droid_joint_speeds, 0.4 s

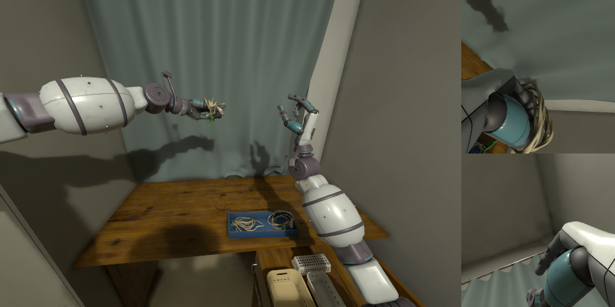R joints 56 24 -16 99 -135 -31 -151, 781 -211 722, 58 56 59, -18 -62 77, 13, tips 22 34 153, 23 82 155, 9 54 92. L joints 129 45 -103 87 132 -27 91, 864 50 691, 9 -100 1, -82 -7 57, 0, tips 16 -59 149, 30 -59 153, 4 -66 155. Torso joints 521. Base. Head 0 23. Camera 178 0 771, 92 0 -39, 0 -100 0

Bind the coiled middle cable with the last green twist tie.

[0.00, -0.02, 0.01, 0.00, 0.01, 0.00, 0.00, 0.89, 0.000, 0.000, 0.000, 0.000, 0.000, 0.000, 0.000, 0.000, 0.000, 0.00, 0.00, 0.00, 0.00, 0.00, 0.00, 0.00, 1.00, 0.000, 0.000, 0.000, 0.000, 0.000, 0.000, 0.000, 0.000, 0.000, 0.000, 0.000, 0.000, 0.000, 0.00, 0.00]
